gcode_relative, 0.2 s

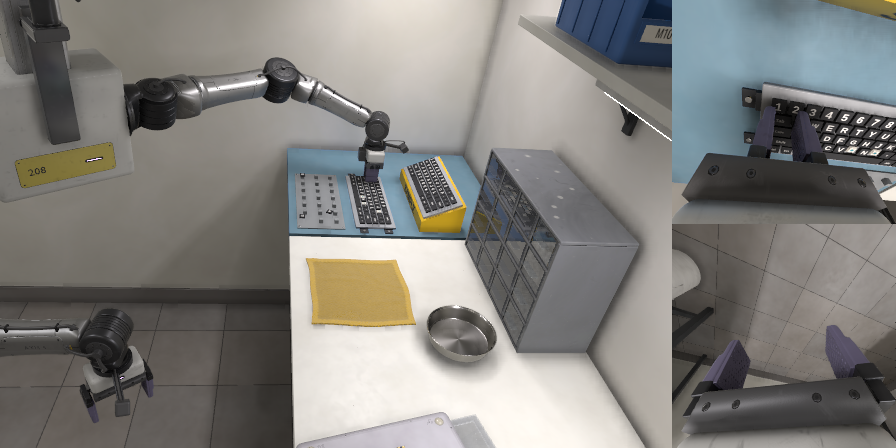R 561 -81 694, 0 0 -100, 0 -100 0, 94. L 217 849 777, -1 1 -100, 84 -54 -1, 24. Camera 1301 -225 1591, -63 55 -55, 61 79 9

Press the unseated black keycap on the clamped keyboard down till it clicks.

T1 G91 G1 X0.0 Y-0.3 Z0.0
T2 G91 G1 X-5.5 Y-9.7 Z15.9 A-0.6 B-1.4 C0.0 S24.1
